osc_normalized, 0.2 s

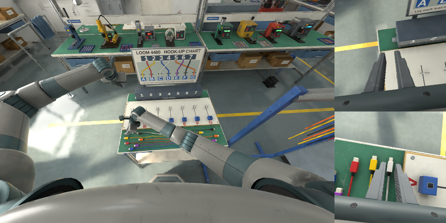R 484 295 829, -5 49 -87, 100 9 0, 19. L 725 308 1061, 50 3 -87, 7 -100 0, 19. Base. Head 0 54. Camera 129 3 1594, 58 0 -82, 0 -100 0

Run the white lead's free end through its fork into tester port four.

[0.003, 0.003, -0.027, 0.000, 0.000, 0.000, 0.70, 0.000, 0.000, 0.000, 0.000, 0.000, 0.000, 0.71, 0.000, 0.000, 0.000, 0.000, 0.000]
